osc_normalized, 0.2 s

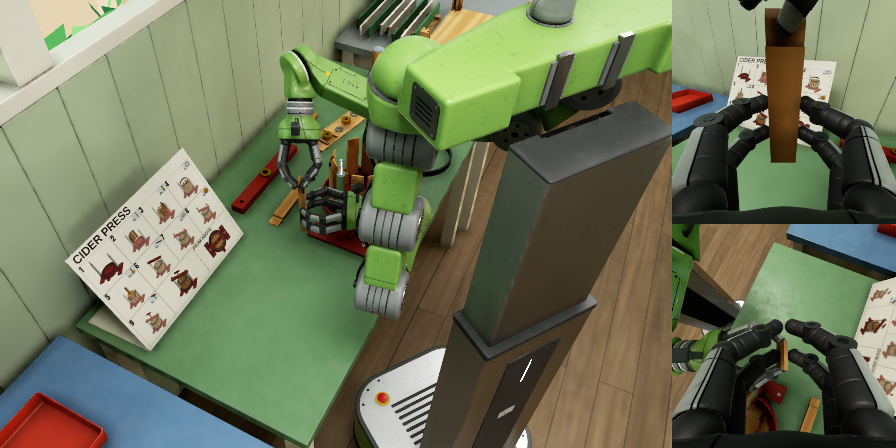R 355 280 334, -51 28 -81, 49 87 0, 1, tips 18 -8 147, 18 9 147, -18 11 147, -18 -12 146. L 359 265 235, 50 87 0, 87 -50 0, 27, tips 18 21 146, 18 -22 146, -18 -22 146, -18 22 146. Base. Camera -535 647 1228, 60 -31 -73, -46 -89 0

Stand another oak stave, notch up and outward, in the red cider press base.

[0.000, 0.000, 0.000, 0.000, 0.000, 0.000, 1.00, 0.000, 0.010, 0.000, 0.000, -0.018, 0.000, 0.000, 0.011, 0.001, 0.000, 0.019, 0.001, 0.000, 0.000, 0.000, 0.000, 0.000, 0.000, 0.81, 0.000, 0.011, 0.004, 0.000, -0.023, 0.010, 0.000, -0.017, 0.008, 0.000, 0.022, 0.014, 0.000, 0.000, 0.000]
